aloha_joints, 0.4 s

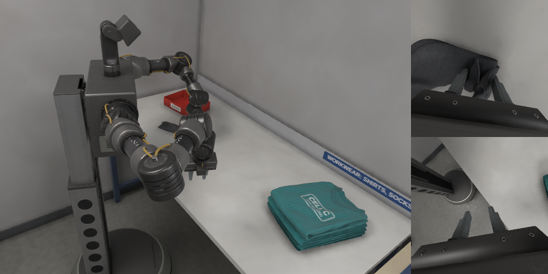R joints 129 76 -114 142 -72 24 73, 329 -341 271, 1 34 -94, 100 -5 0, 39. L joints 85 34 -118 109 -67 -15 -12, 441 271 15, 0 8 -100, 6 -99 -8, 52. Torso joints 791. Base. Camera 100 -1268 1046, 22 82 -53, 97 -23 6
[1.478, 0.591, -2.058, 1.902, -1.162, -0.262, -0.216, 0.47, 2.255, 1.334, -1.989, 2.481, -1.259, 0.414, 1.276, 0.36, 0.791, 0.000, 0.000, 0.000]

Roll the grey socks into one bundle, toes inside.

[1.481, 0.587, -2.070, 1.895, -1.184, -0.265, -0.213, 0.36, 2.255, 1.331, -1.989, 2.480, -1.258, 0.414, 1.278, 0.36, 0.791, 0.000, 0.000, 0.000]
